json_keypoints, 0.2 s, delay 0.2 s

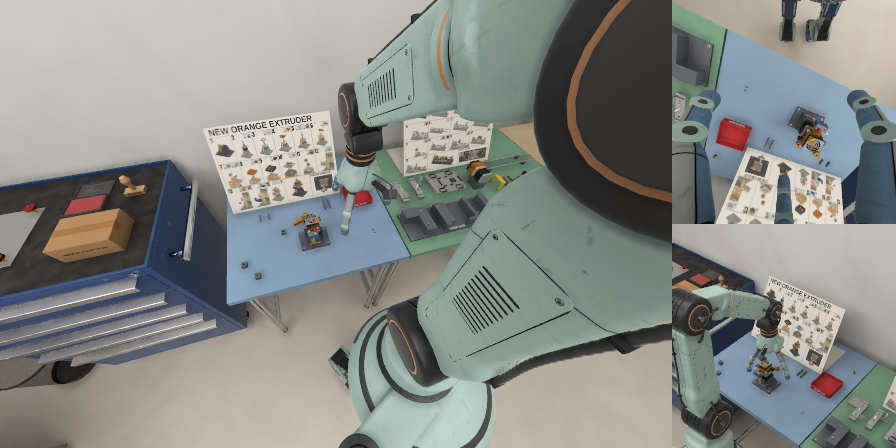R 280 -107 240, 0 -2 -100, 50 87 -1, 142, tips 0 -82 147, 71 41 147, -71 41 147. Base. Camera 28 164 678, 45 -36 -82, -63 -77 0
{"arm": {"points": [280.0, -104.9, 360.2, 239.5, -177.0, 241.3, 320.8, -36.8, 239.1], "thumb": [0.0, -81.9, 146.7], "index": [70.7, 40.8, 146.7], "middle": [-70.7, 40.8, 146.7]}, "base": [0.0, 0.0, 0.000]}

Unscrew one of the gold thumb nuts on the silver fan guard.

{"arm": {"points": [300.1, -35.8, 342.4, 250.2, -99.9, 222.5, 351.0, 27.1, 222.3], "thumb": [0.0, -81.8, 146.7]}, "base": [-0.1, 0.1, 0.000]}
